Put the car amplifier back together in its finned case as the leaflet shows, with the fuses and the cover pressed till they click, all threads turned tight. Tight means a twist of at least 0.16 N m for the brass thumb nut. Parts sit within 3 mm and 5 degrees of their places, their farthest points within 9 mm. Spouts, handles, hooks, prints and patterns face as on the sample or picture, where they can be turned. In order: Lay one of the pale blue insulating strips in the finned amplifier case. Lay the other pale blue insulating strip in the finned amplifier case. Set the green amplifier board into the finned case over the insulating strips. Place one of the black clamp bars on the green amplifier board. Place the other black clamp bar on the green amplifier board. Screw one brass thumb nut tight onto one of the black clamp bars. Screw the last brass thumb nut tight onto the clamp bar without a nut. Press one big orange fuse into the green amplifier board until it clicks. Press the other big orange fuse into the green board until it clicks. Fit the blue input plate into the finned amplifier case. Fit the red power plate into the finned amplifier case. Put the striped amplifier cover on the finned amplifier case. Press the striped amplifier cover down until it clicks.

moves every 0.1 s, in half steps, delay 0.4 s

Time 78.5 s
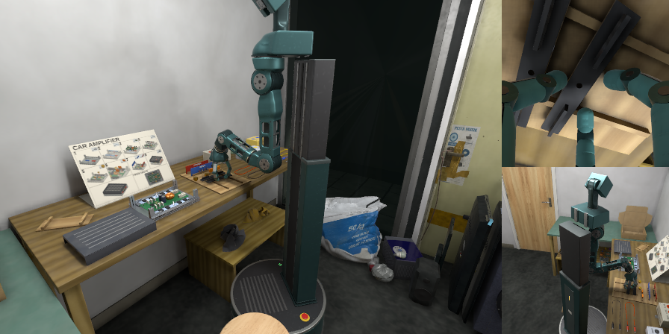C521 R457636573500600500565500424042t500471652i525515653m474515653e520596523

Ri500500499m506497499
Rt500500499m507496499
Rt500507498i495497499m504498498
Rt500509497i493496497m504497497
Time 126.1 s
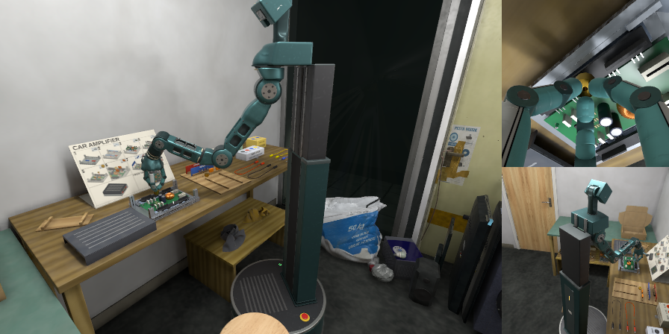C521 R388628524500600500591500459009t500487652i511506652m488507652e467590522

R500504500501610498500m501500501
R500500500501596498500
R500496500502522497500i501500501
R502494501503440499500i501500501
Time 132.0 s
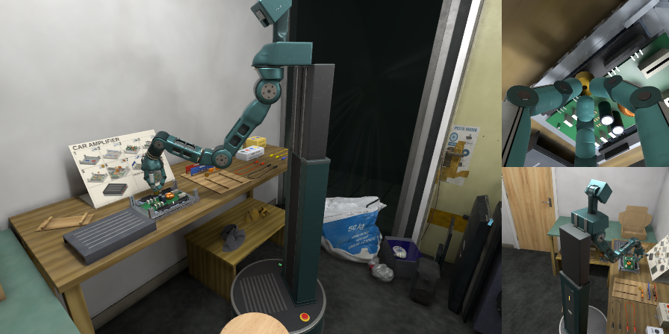C521 R388628523500600500595500470010t500487652i512507653m489506653e468590522

R501508503502610497500m498501501
R501504503502612497500i499499500
R502500504502596497500m498501502
R502496504504520498500t500501500m498501502
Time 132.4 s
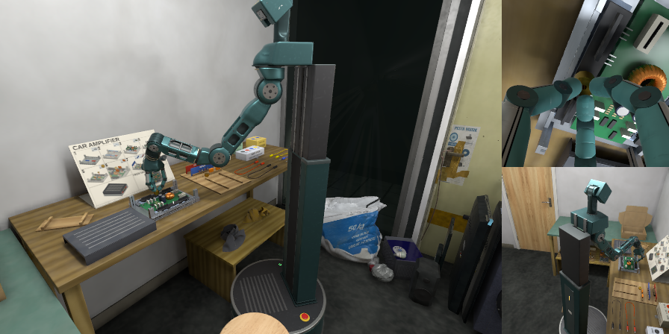C521 R388628523499600499562500422009t500487653i512507653m490506652e463587519

R502494504503442499500m498501502
R502494501500404500500m498501501
R503496499500394500500i499499499
R502498501502394501500m500500499
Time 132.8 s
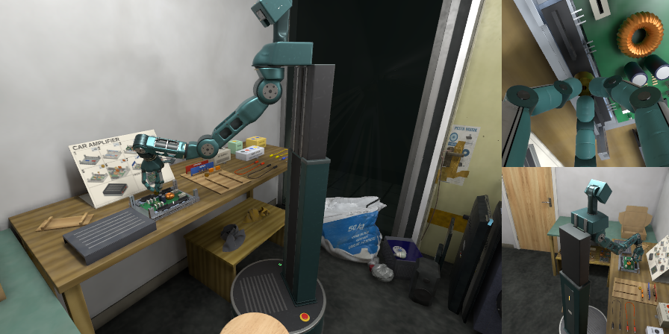C521 R388628523499600499491499400009t500487652i511507653m490506652e452576516

R501502503502394501500m501499499
R501506503500394500500
R502508501500408500500
R502508501502482501500
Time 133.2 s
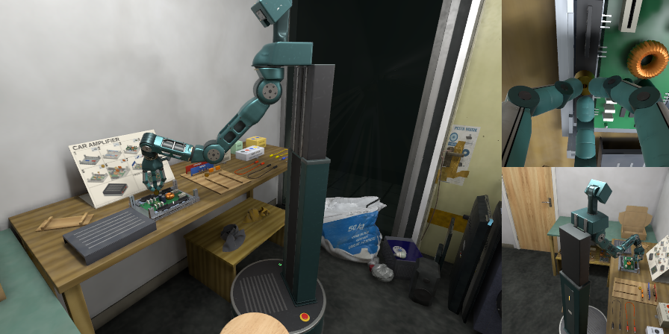C521 R388627523500600499548499412009t500488652i511506653m488507653e460584518

R502510501500562500500t500499500
R500512500500600500500
R500510500501610498500i501501501
R500510500501610498500
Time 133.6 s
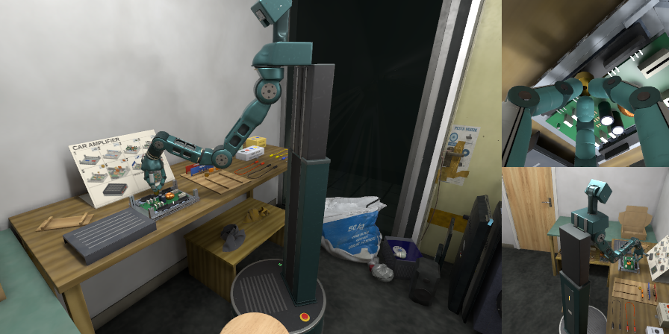C521 R388628523500600500595500469008t500488652i511506652m489506652e468590522

R499510502501610498500m500500501
R499506502501610498500
R501502503502596497500
R501498503502522497500i502501501
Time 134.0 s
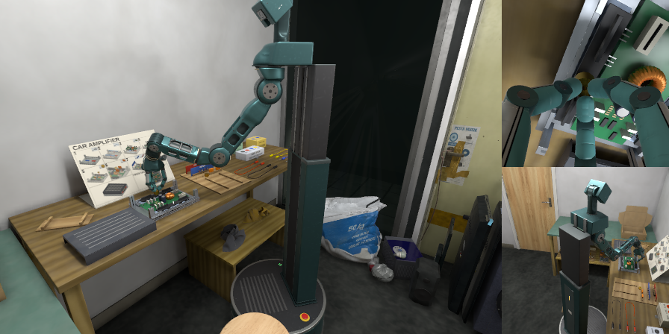C521 R388628523499600499562500422008t500487652i510506652m489506652e463586519

R502494501503442499500i502501501
R504494500502402501500m499501501
R504496500502394501500i499500500m499500500
R502498501502394501500
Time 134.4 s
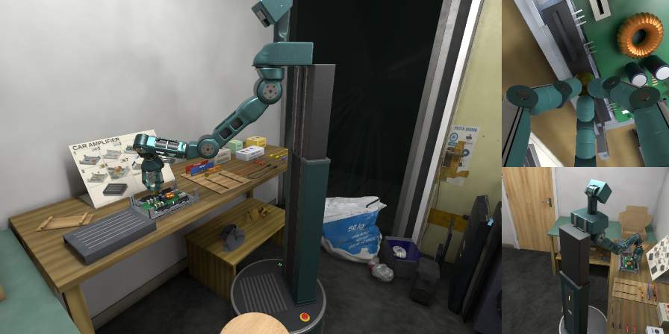C521 R388628523499600499491499400008t500487652i510506652m489506652e452575516

R499502502500394500500
R501506503500394500500
R501508503502408501500
R501508503502482501500
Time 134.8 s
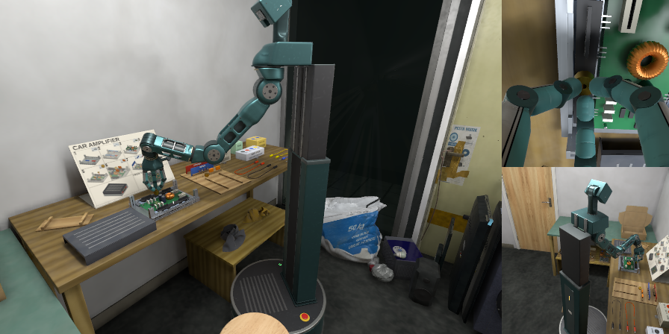C521 R388627523500600499548500412010t500487652i512507653m489506653e460584518

R502512501500562500500
R500512500498600499500
R500512500499608497500
R500512500501610498500i501501500
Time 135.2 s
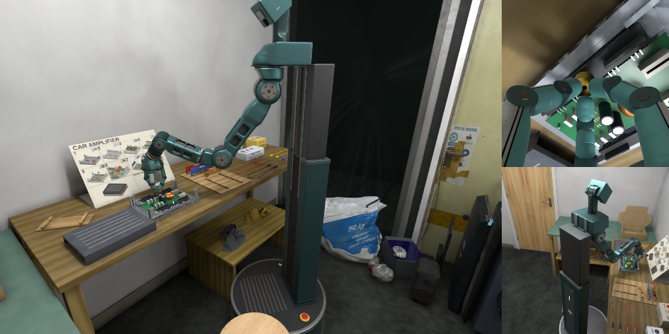C521 R388628523500600500595500469009t500487652i511506653m489506653e468591522

R500510500501612498500
R500506500502610497500i501501501
R502500501502594497500m500500501
R502496501504520498500
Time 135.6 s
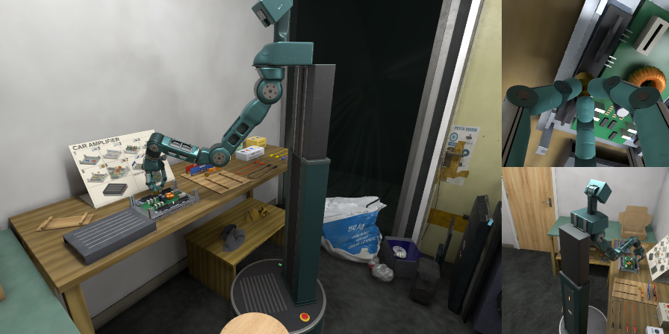C521 R388628523499600499562499422009t500487652i510506652m489507652e463586519

R501494503503442499500i502501501
R502494501500402500500i501500500
R504496500500394500500
R502498501502394501500i499500500
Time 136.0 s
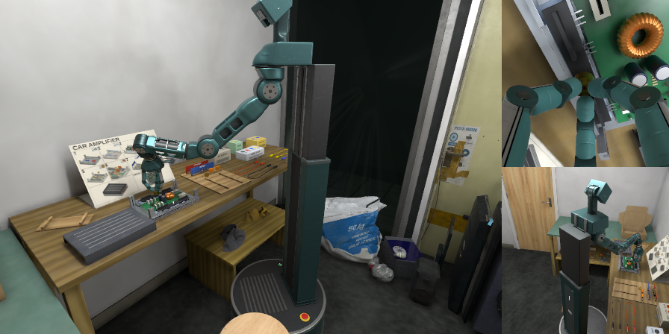C521 R388628523499600499491499400009t500487652i510506652m489506652e452576516

R501502503502394501500
R501506503500394500500
R500508500500408500500
R500508500502482501500
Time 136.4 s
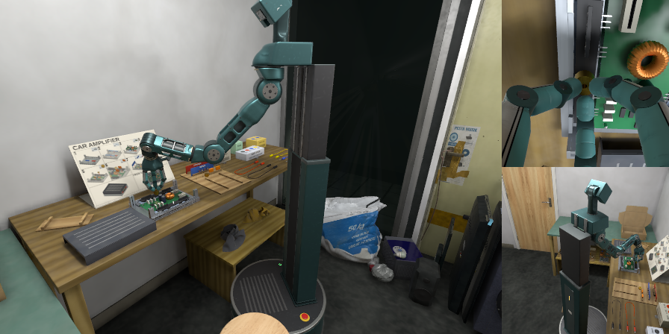C521 R389627523500600499556499417010t500487652i512507653m489506653e463587519

R502512501500562500500
R502512501498600499500
R500512500501610498500
R500512500501610498500m499500500
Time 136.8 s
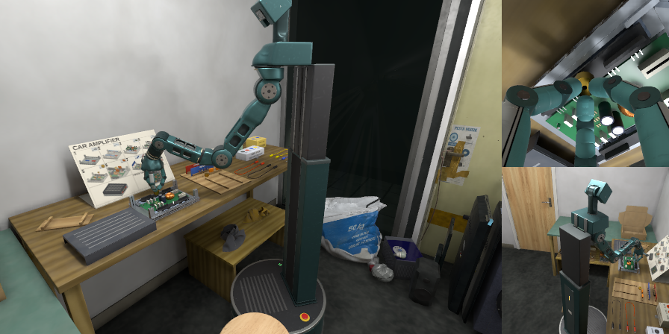C521 R388628523500600500595500470009t500487652i511506653m489506653e468590522

R500510500501610498500
R501506503502610497500i501501501
R501502503502604497500
R501500503504566498500i502501501
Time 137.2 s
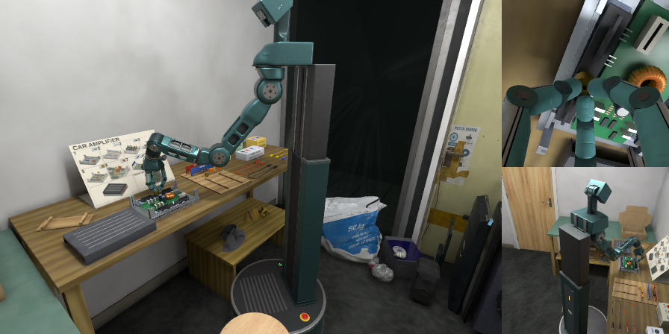C521 R388628523499600499562500421008t500487652i510506652m489506652e463586519

R501500503503526499500
Ri502501501
Ri502501501
R502500501501494498500i502501501
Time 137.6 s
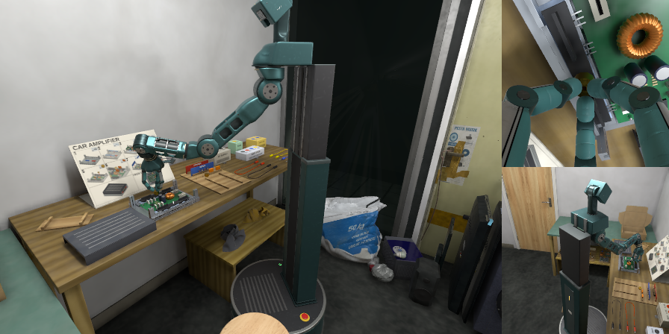C521 R388628523500600499482499402008t500487652i510506652m489506652e450574516

R500498500501456498500i502501501m500500501
R501496498500416500500i502501501
R503494499500398500500i501500500
R502496501502394501500i499500500m500500499
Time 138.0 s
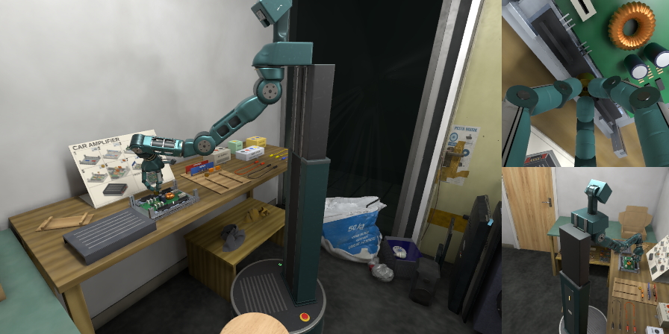C521 R388628524499600500478500403009t500487652i511506652m489507652e450573516

R501500503502392501500
R502502501500394500500
R499504502500394500500
R499508502499408502500
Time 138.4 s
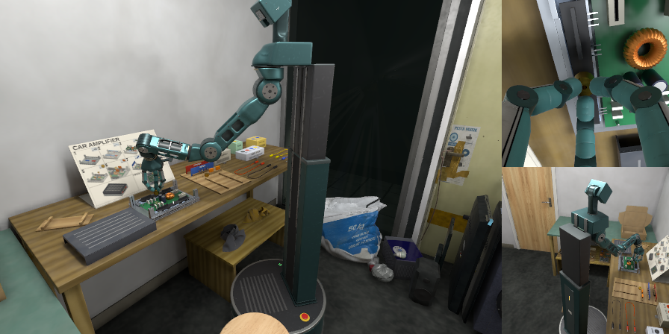C521 R388628523501600499529499404011t500487652i512507653m489507653e457582517

R501510503499482502500
R502512501500562500500
R501512498499600497500
R500510496499608497500
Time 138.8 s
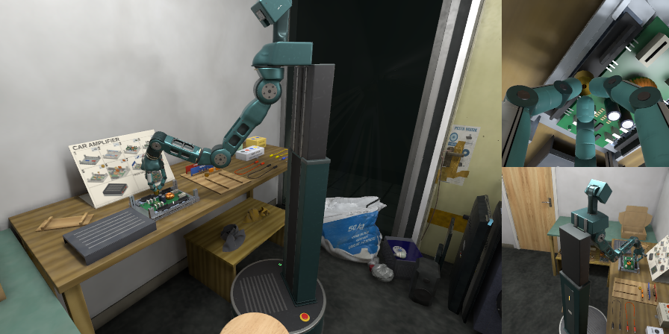C521 R388628523500600500589500455010t500487652i512507653m489507652e467590521

R499510497501610498500m500500501
R499510497501610498500i502501501
R498506499501612498500
R499500502503598499500i503502502
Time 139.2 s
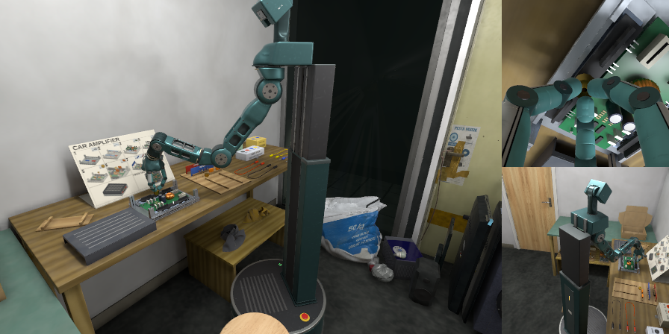C521 R388628524500600499577500436008t500487652i510506652m489506652e465588520

R501496503503522499500i504502502m498501502
R502494501501440498500
R504494500501402498500
R504496500502394501500
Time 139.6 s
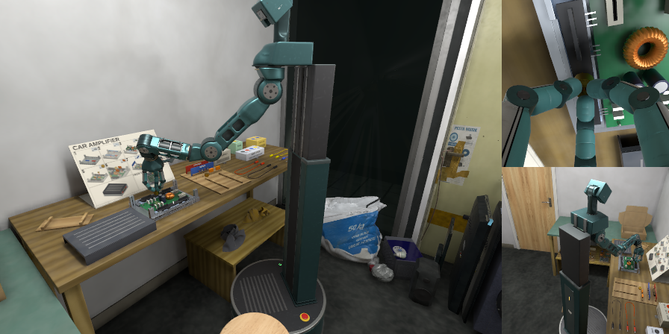C521 R388629523499600498507498400007t500487652i509505651m490506651e454578516

R502498501502394501500i499499499m500500499
R499502502502394501500
R499506502500394500500
R501508503500408500500
